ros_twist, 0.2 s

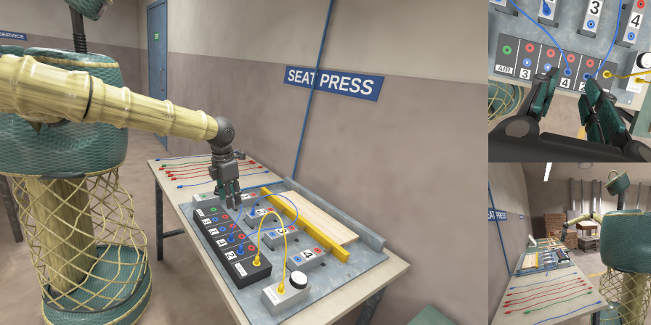R 700 -383 241, 22 12 -97, 47 -88 0, 42. Base. Camera 688 -1067 649, 6 92 -38, 99 -1 12

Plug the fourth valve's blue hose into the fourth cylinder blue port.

twist: {linear: {x: 0.001, y: 0.032, z: 0.230}, angular: {x: -0.11, y: 0.33, z: -0.52}}
gripper: {position: 0.042}
cmd_vel: {linear: {x: 0.000, y: 0.000}, angular: {z: 0.00}}
